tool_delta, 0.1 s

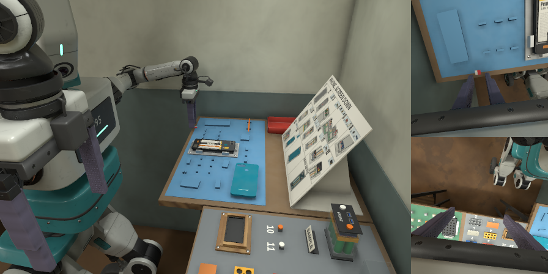R -192 283 282, 0 100 0, 14 0 99, 128. L -74 547 1104, 0 100 0, -18 0 -98, 30. Base. Camera 568, -2 49 87, 100 3 0

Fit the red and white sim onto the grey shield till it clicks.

L499499503500500500500 B500500500
